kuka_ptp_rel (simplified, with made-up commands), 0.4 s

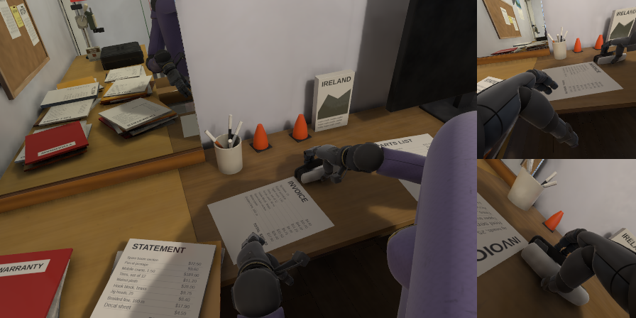R joints -10 35 8 112 -5 -52 51, 450 -488 27, 29 -18 -94, 80 -49 35, 53, tips 17 8 106, 26 77 106, 7 77 106. L joints 34 6 -50 101 32 -63 37, 432 -100 84, -22 -49 -84, -88 48 -4, 83, tips 17 11 104, 26 -92 107, 7 -92 107. Torso joints 316. Camera 269 265 668, 41 -68 -61, -88 -46 -8

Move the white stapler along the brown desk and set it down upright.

R: PTP_REL {A1 0.91, A2 1.39, A3 -0.32, A4 -0.05, A5 2.98, A6 -2.15, A7 -0.85}
R: GRIP(38.3)
